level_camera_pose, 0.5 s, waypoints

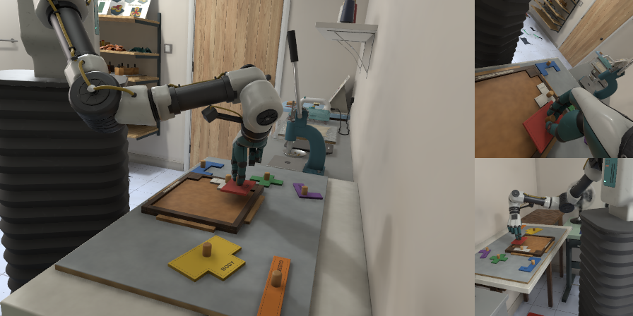R 29 289 768, 0 100 0, -12 0 99, 8, tips 15 35 124, 24 59 126, 7 58 126, -10 42 56, -22 42 51. Base. Camera 1204, 2 30 95, 100 -8 0
R507572442500600500488500599008t500500500i500500500m500500500r500500500l500500500 B500500500

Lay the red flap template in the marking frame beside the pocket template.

R507576442500600500486500599000t500509497i499496499m500495498
